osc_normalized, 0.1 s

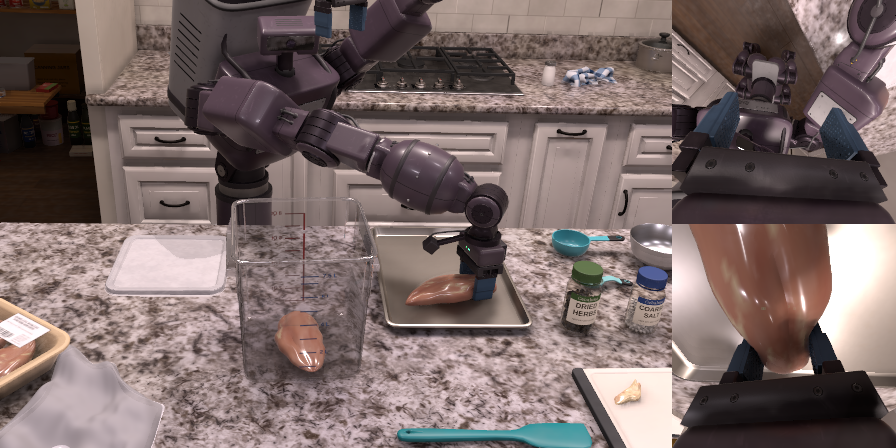R 890 -146 16, 0 0 -100, -86 51 0, 50. L 452 -82 434, 0 0 -100, 0 -100 0, 94. Camera 1525 -1278 782, -59 67 -45, 73 68 3

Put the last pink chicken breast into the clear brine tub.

[-0.006, 0.000, 0.024, 0.002, -0.003, 0.000, 0.05, 0.000, 0.000, 0.000, 0.000, 0.000, 0.000, -1.00]
